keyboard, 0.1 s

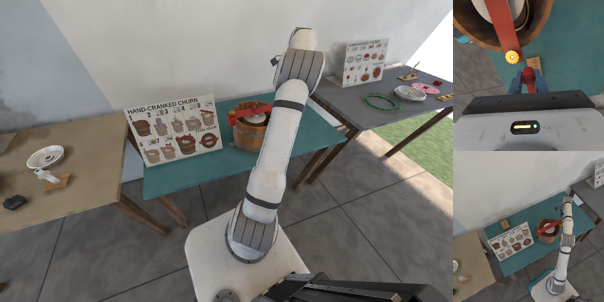R 290 403 719, 0 100 0, -18 0 98, 25. Base. Camera 1413, 0 77 64, 100 0 0

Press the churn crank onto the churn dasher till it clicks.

> a18 r16 s10 x24
